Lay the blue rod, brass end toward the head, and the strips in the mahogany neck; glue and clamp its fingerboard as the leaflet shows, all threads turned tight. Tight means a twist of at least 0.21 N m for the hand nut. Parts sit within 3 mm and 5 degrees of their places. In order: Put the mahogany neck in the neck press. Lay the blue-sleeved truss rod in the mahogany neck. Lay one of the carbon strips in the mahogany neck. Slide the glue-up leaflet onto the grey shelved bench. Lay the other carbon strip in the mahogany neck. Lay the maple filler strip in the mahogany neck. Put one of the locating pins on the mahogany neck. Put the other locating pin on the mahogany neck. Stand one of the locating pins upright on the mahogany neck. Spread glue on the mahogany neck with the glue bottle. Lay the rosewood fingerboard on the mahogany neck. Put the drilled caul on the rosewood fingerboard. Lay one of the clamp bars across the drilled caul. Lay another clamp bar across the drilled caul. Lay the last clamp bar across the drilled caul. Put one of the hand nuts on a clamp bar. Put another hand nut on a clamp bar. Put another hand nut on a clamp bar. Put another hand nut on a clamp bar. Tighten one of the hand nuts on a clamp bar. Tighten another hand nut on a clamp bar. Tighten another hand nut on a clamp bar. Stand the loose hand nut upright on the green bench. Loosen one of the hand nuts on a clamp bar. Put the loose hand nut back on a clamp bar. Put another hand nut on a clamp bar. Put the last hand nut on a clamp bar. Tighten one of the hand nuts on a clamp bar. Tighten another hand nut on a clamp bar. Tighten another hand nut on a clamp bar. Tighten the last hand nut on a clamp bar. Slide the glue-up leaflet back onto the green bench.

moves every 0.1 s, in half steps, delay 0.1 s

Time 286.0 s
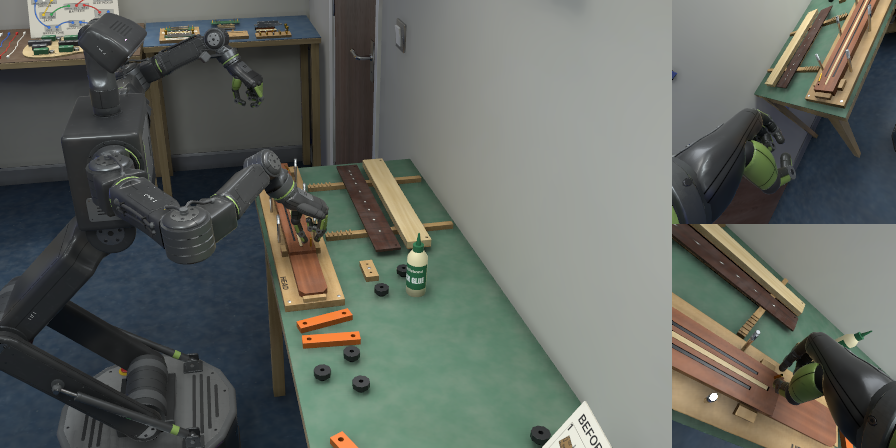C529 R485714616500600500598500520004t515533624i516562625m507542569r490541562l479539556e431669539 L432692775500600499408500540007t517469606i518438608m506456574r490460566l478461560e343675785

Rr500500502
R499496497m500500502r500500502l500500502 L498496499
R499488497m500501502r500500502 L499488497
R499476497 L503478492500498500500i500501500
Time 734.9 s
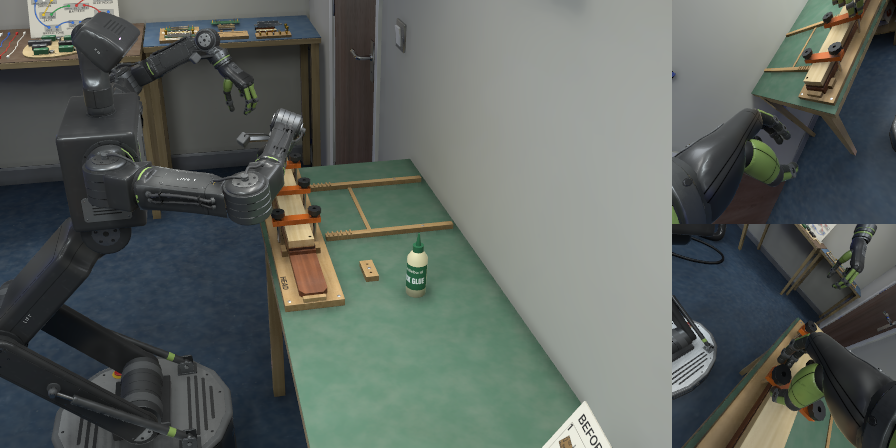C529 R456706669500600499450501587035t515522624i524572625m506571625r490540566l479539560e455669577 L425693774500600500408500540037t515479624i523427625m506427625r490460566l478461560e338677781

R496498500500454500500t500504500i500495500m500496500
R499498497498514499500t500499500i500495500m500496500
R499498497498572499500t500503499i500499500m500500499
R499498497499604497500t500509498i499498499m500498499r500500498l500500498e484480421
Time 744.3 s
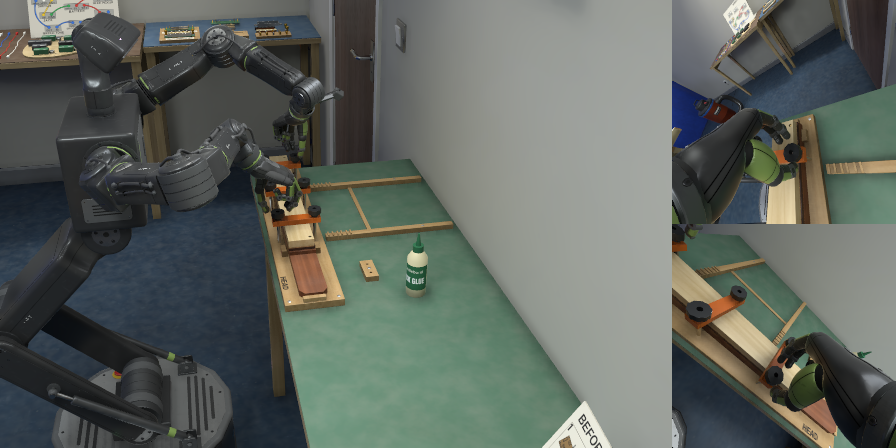C529 R464701629500600499594500534038t515520624i524573625m506573626r490540566l479539560e432644544 L470700712499600500554500416038t515479624i523426625m506427625r490460566l478461560e422633728

hold
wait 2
R498498503
hold
R498496503
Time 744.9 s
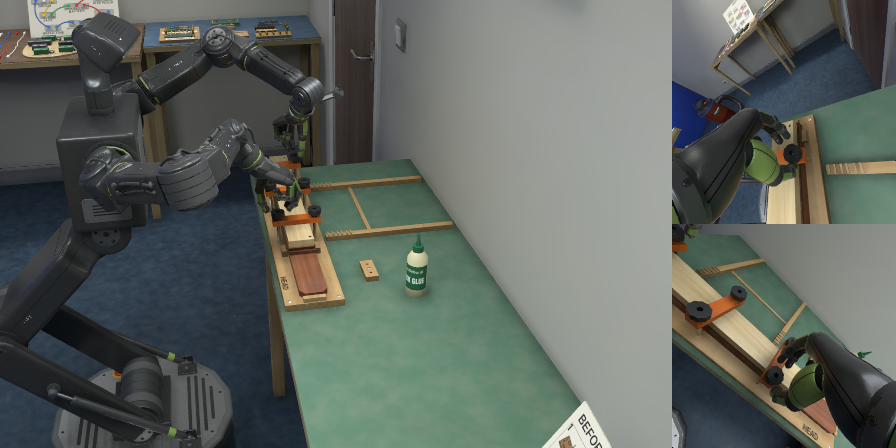C529 R464701629500600499594501534038t515520624i524573625m506573626r490540566l479539560e432644544 L470700712499600500554500416038t515479624i523426625m506427625r490460566l478461560e422633728

hold
hold
L497500501i500501500
L498508499
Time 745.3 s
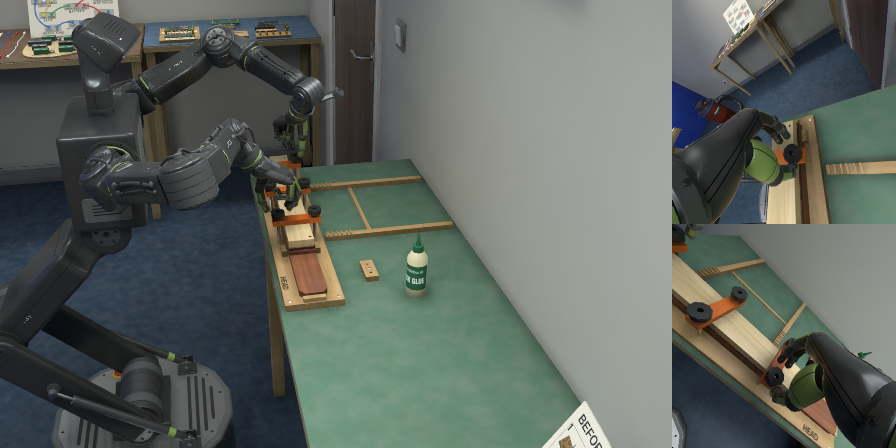C529 R465701629500600499594501534038t515520624i524573625m506573626r490540566l479539560e432644544 L470700712499600500554500416038t515479624i523426625m506427625r490460566l478461560e422633728

L498516499
L498520499
L497518501t500495500i500505500m500504500
hold
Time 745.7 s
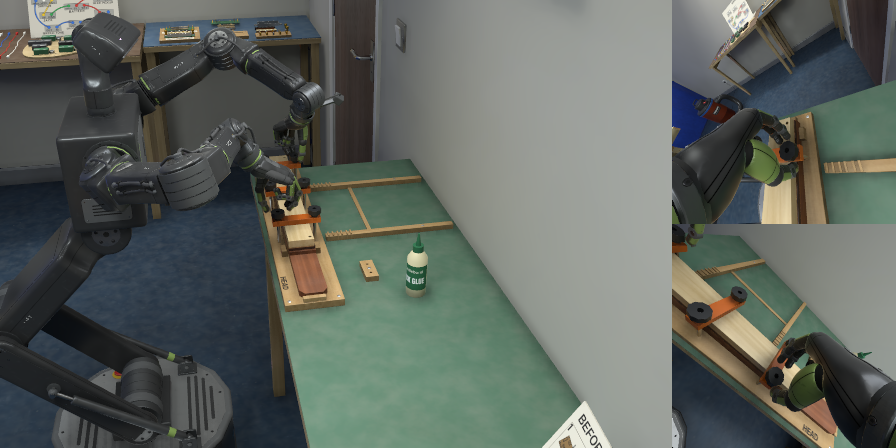C529 R465701629500600499594500534038t515520624i524573625m506573626r490540566l479539560e432644544 L470704712499600500554500416037t515479624i523428625m506427625r490460566l478461560e423635728

L498502503t500495500i500505500m500504500
Lt500495500i500505500m500504500
Li500501500m500504500
Lt500499500i500501500m501500500
Lt500493498i500504499m500502499r500500499l501500499
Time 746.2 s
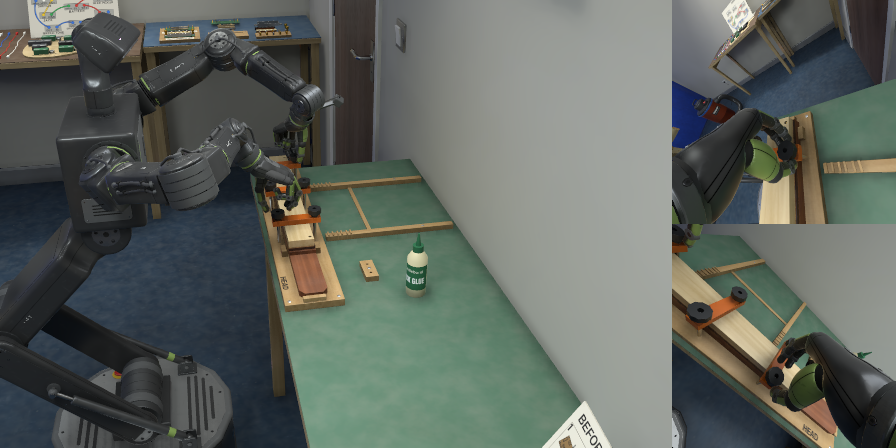C529 R464701629500600499594500534038t515520624i524573625m506573626r490540566l479539560e432644544 L470705712499600500554500416027t515474625i524432626m507432625r490460566l478461560e424635728

Lt501488497i499507498m500504498r500500497l501500497
L499498502500508500500t501490497i499506498
L499498502500550500500t501490498i499506499m500505499r500500497l501500497
L497498501498594499500r500500497l501500497e471466531
L497498501498614499500t501489498r500500497
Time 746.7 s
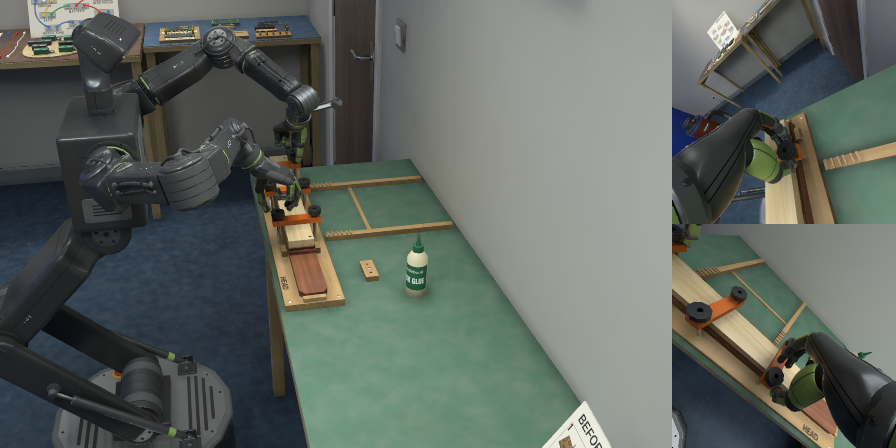C529 R465701629500600499594501534038t515520624i524573625m506573626r490540566l479539560e432644544 L470705712499600500532500405025t515473624i523433625m506432625r490460562l479461556e422634730

L499498502500616500500t501488497i499507498m500506498r500500497l500500498
L500498500500616500500t501486496i499508498m500506498r500500497l500500498e447484568
L500498500500618500500t501485496l500499498
R499498502 L497498501500618500500m500506498r499499498l500499498e435510589
